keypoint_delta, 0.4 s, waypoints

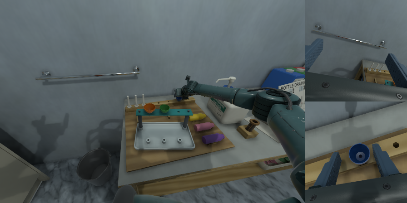R 193 419 650, -6 69 72, 100 -1 10, 56. L -368 -12 134, -10 17 98, 99 -7 11, 110. Base. Head -12 36. Camera 513, 0 59 81, 100 0 0

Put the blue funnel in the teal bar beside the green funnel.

R502538514501500501500500501 L500500500 B500500500
